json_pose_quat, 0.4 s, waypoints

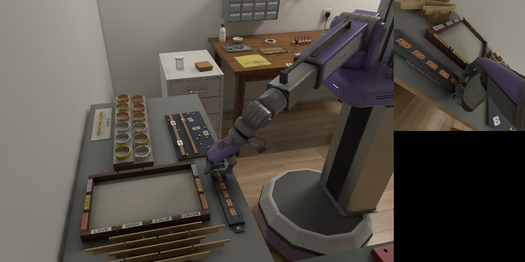R 657 373 10, 0 0 -100, 100 7 0, 0, tips 17 35 104, 19 58 104, 7 34 80, -8 30 73, -17 32 65. Base. Camera 824 1043 652, -12 -82 -56, -99 15 -1
{"arm": {"position": [0.657, 0.373, 0.010], "rotation": [0.001, 0.680, 0.733, -0.002], "gripper": 0.000, "thumb": [0.017, 0.035, 0.104], "index": [0.019, 0.058, 0.104], "middle": [0.007, 0.034, 0.080], "ring": [-0.008, 0.030, 0.073], "little": [-0.017, 0.032, 0.065]}, "base": [0.000, 0.000, 0.000]}

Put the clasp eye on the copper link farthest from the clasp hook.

{"arm": {"gripper": 0.006, "thumb": [0.017, 0.029, 0.104], "index": [0.018, 0.065, 0.105], "middle": [0.007, 0.036, 0.085], "ring": [-0.008, 0.031, 0.076], "little": [-0.017, 0.033, 0.070]}}
